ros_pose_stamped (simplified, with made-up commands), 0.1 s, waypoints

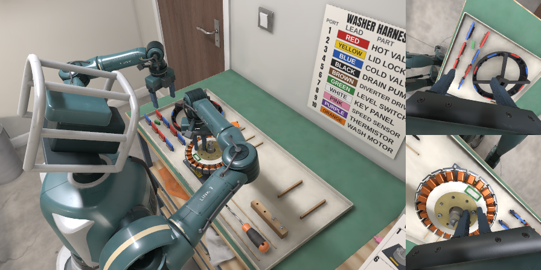R 400 145 97, -1 1 -100, -79 61 1, 18. L 404 409 154, -1 -1 -100, 97 25 -1, 80. Base. Camera 19 -561 878, 36 65 -67, 83 -55 -7
right_pose: {position: {x: 0.4000, y: 0.1452, z: 0.0975}, orientation: {x: 0.443, y: -0.897, z: -0.006, w: 0.001}}
right_gripper: {position: 0.0176}
left_pose: {position: {x: 0.4035, y: 0.4092, z: 0.1537}, orientation: {x: 0.614, y: 0.789, z: -0.005, w: 0.000}}
left_gripper: {position: 0.0800}
base: {forward: 0.0000, left: 0.0000, turn_left: 0.000}

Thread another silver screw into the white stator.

right_pose: {position: {x: 0.3994, y: 0.1456, z: 0.0972}, orientation: {x: 0.807, y: -0.591, z: -0.007, w: -0.003}}
base: {forward: -0.0002, left: 0.0002, turn_left: 0.000}
